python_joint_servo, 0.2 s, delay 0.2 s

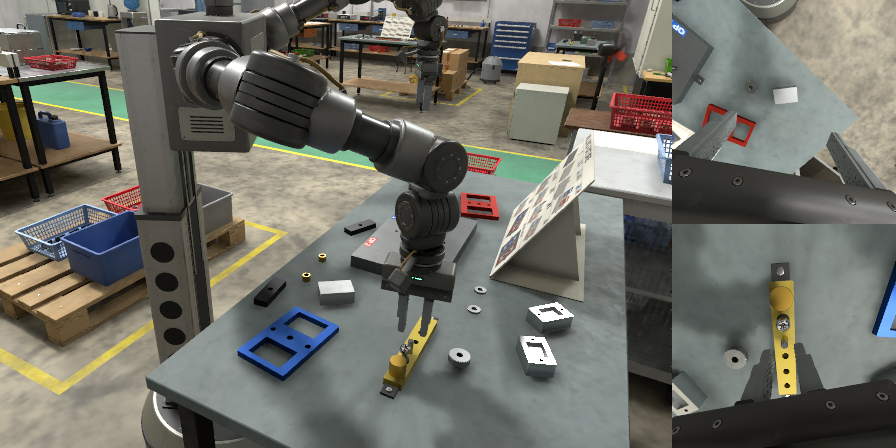R joints 103 66 -125 92 -66 4 43, 455 -547 921, 0 0 -100, -95 31 0, 26. L joints 122 25 -125 86 -72 30 146, 585 271 1125, 0 0 -100, 0 100 0, 110. Torso joints 790. Base. Camera 309 -1200 1422, 2 90 -44, 100 0 3
right.servo_j([1.797, 1.159, -2.190, 1.610, -1.157, 0.071, 0.756])
right.gripper.move(0.026)
left.servo_j([2.128, 0.442, -2.183, 1.501, -1.257, 0.522, 2.557])
left.gripper.move(0.110)
torso.move(0.790)
base.move(0.000, 0.000, 0.000)

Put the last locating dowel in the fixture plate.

right.servo_j([1.709, 1.139, -2.189, 1.574, -1.078, 0.052, 0.748])
left.servo_j([2.129, 0.444, -2.182, 1.503, -1.257, 0.521, 2.558])
